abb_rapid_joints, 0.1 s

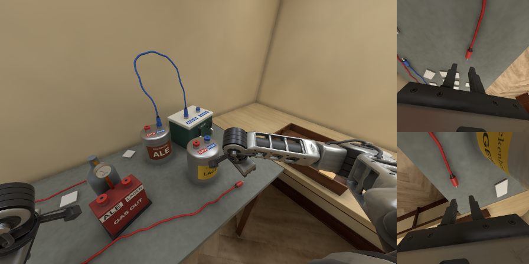R joints 47 60 -59 123 -133 109 -41, 382 -330 105, 15 -41 -90, 99 8 13, 28. L joints 101 53 -122 123 -106 90 -14, 354 296 104, 0 42 -91, -100 -7 -4, 28. Torso joints 449. Base. Camera 121 -36 521, 76 -33 -56, -40 -92 0
T_ROB_R: MoveAbsJ [46.6,60.3,-59.0,123.1,-133.4,108.8,-41.3], vmax, fine, tool0;
T_ROB_R: g_MoveTo 28.3;
T_ROB_L: MoveAbsJ [101.1,52.6,-122.2,122.7,-105.8,90.2,-14.3], vmax, fine, tool0;
T_ROB_L: g_MoveTo 27.9;
Set_torso [449.2];
Set_base [0.0,0.0,0.0];

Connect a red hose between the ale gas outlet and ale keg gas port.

T_ROB_R: MoveAbsJ [49.4,59.0,-67.8,121.8,-136.4,108.9,-41.1], vmax, fine, tool0;
T_ROB_L: MoveAbsJ [98.2,51.5,-125.7,122.0,-109.4,91.2,-12.6], vmax, fine, tool0;
Set_base [-0.1,0.1,0.0];
